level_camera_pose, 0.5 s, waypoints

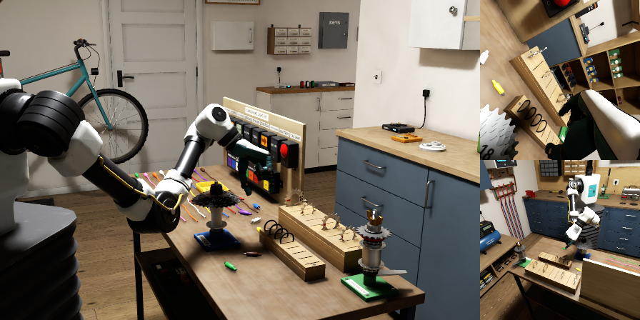R 56 414 1275, 19 88 -44, 91 1 41, 33, tips 15 14 124, 15 80 126, 6 44 75, -10 40 66, -21 39 60. Base. Camera 581, 0 25 97, 100 -1 0
R514603569519588456591501541033t500500500i500500500m500500500r500500500l500500500 B500500500

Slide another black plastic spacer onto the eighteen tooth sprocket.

R531621554497600508592499540034r499500500l501500499
